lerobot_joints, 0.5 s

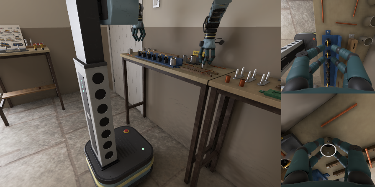R joints 91 41 -117 81 -85 63 -21, 526 -248 854, 0 0 -100, -50 -86 0, 19, tips 19 -17 131, 19 19 131, -19 19 131, -19 -18 131. L joints 91 74 -99 125 -94 83 50, 387 275 960, 0 0 -100, 100 -1 0, 13, tips 19 15 131, 19 -15 131, -19 -15 131, -19 16 131. Torso joints 732. Base. Camera -314 -755 1063, 51 74 -43, 82 -57 -1
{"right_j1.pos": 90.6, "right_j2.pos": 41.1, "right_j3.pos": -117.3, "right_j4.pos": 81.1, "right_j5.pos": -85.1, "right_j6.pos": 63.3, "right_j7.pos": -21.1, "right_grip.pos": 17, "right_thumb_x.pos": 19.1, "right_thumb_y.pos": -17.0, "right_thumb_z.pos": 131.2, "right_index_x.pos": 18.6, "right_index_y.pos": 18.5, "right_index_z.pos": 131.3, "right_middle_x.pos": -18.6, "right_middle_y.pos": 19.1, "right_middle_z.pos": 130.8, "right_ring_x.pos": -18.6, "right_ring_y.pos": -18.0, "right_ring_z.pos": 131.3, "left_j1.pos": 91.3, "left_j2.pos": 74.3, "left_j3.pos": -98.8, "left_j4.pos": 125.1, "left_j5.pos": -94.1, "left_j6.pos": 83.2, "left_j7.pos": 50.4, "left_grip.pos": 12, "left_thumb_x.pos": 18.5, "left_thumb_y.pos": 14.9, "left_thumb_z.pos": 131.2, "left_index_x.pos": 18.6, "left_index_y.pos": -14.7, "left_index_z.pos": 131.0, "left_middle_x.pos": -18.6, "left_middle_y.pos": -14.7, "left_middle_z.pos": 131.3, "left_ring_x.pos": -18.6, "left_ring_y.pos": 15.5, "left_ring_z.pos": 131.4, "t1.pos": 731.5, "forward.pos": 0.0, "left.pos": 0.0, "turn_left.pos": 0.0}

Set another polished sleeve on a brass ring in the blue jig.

{"right_j1.pos": 90.6, "right_j2.pos": 41.1, "right_j3.pos": -117.3, "right_j4.pos": 81.2, "right_j5.pos": -85.1, "right_j6.pos": 63.3, "right_j7.pos": -21.0, "right_grip.pos": 0, "right_thumb_x.pos": 18.1, "right_thumb_y.pos": -9.8, "right_thumb_z.pos": 128.3, "right_index_x.pos": 18.6, "right_index_y.pos": 7.4, "right_index_z.pos": 127.4, "right_middle_x.pos": -18.6, "right_middle_y.pos": 8.8, "right_middle_z.pos": 127.7, "right_ring_x.pos": -18.6, "right_ring_y.pos": -7.2, "right_ring_z.pos": 127.5, "left_j1.pos": 91.3, "left_j2.pos": 74.3, "left_j3.pos": -98.8, "left_j4.pos": 125.1, "left_j5.pos": -94.1, "left_j6.pos": 83.2, "left_j7.pos": 50.4, "left_grip.pos": 12, "left_thumb_x.pos": 18.5, "left_thumb_y.pos": 14.6, "left_thumb_z.pos": 131.2, "left_index_x.pos": 18.6, "left_index_y.pos": -14.7, "left_index_z.pos": 131.5, "left_middle_x.pos": -18.6, "left_middle_y.pos": -14.6, "left_middle_z.pos": 131.3, "left_ring_x.pos": -18.6, "left_ring_y.pos": 15.9, "left_ring_z.pos": 131.2, "t1.pos": 731.5, "forward.pos": 0.0, "left.pos": -0.2, "turn_left.pos": 0.0}
